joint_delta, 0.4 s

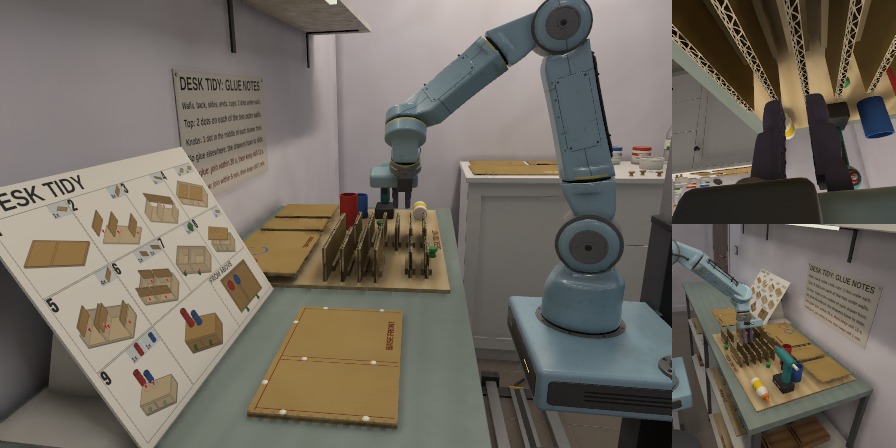R joints 17 7 13 122 -49 62 -91, 425 -106 961, 2 -40 -92, 100 3 0, 15. Torso joints 404. Base. Camera 381 976 1205, 18 -95 -26, -98 -18 -3

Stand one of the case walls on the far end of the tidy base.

R472521556437681540442500 B500500500
